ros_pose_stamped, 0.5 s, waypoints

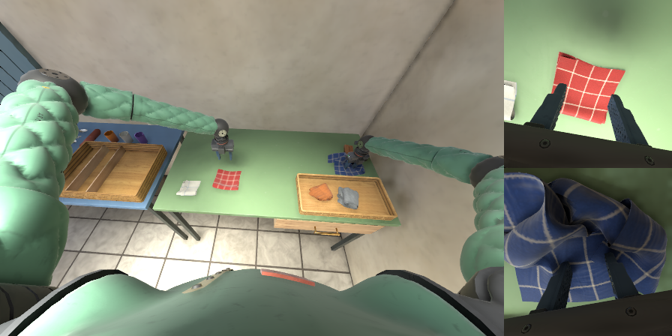R 803 -629 814, 0 -1 -100, 10 -100 1, 43. L 769 151 944, 0 0 -100, -5 -100 0, 55. Base. Head 0 52. Camera 142 -4 1666, 61 0 -79, 0 -100 0
right_pose: {position: {x: 0.8027, y: -0.6285, z: 0.8136}, orientation: {x: 0.999, y: 0.049, z: 0.001, w: 0.003}}
right_gripper: {position: 0.0435}
left_pose: {position: {x: 0.7685, y: 0.1506, z: 0.9441}, orientation: {x: -1.000, y: 0.027, z: 0.002, w: 0.001}}
left_gripper: {position: 0.0547}
base: {forward: 0.0000, left: 0.0000, turn_left: 0.000}
head: {pan: 0.001, tilt: 0.908}

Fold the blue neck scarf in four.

right_pose: {position: {x: 0.8033, y: -0.6304, z: 0.8103}, orientation: {x: 0.999, y: 0.050, z: 0.002, w: -0.001}}
right_gripper: {position: 0.0490}
left_pose: {position: {x: 0.7679, y: 0.1513, z: 0.9445}, orientation: {x: -1.000, y: 0.027, z: 0.002, w: 0.001}}
head: {pan: 0.003, tilt: 0.908}
